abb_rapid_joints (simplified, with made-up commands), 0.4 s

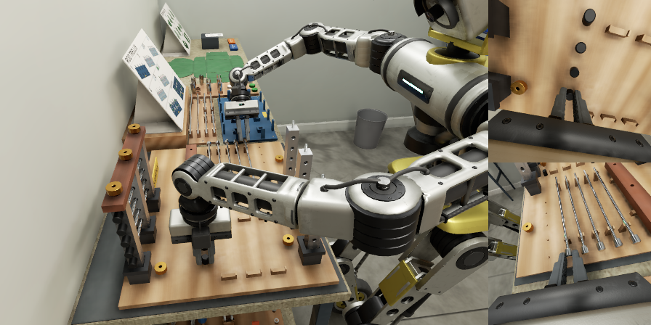R joints 83 70 -106 83 -40 65 -97, 431 -305 895, 0 71 -71, 100 0 -1, 12. L joints 83 22 -92 59 -94 82 -52, 569 153 888, 0 0 -100, -100 0 0, 14. Torso joints 420. Base. Camera 538 584 1419, -10 -82 -57, -99 12 -1
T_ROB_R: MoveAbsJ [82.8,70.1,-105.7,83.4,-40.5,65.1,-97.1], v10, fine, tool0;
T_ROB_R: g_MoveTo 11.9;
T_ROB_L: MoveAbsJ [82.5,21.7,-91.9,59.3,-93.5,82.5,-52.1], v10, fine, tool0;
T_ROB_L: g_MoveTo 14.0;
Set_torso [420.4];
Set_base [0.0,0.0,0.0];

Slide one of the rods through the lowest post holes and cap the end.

T_ROB_R: MoveAbsJ [87.1,80.5,-104.6,95.2,-44.2,67.5,-91.9], v150, fine, tool0;
T_ROB_R: g_MoveTo 0.0;
T_ROB_L: MoveAbsJ [82.8,33.4,-87.5,72.5,-86.9,79.9,-51.9], v150, fine, tool0;
T_ROB_L: g_MoveTo 0.0;
Set_torso [421.3];
